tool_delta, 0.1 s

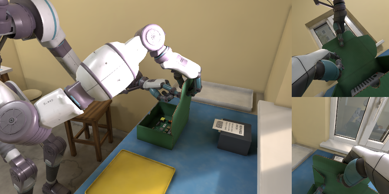R 162 329 697, 18 93 33, 90 -1 -44, 0, tips 22 49 153, 29 66 154, 6 66 153. L 125 456 807, 63 65 -42, -54 76 37, 0, tips 45 -96 117, 42 -135 150, 7 -50 80. Base. Camera 554, 0 46 89, 100 -1 0

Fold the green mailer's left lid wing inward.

R497500507501499500500t503523491i500484493m501494498 L545494492494497497500t501499500i500498499m500500500 B500500500
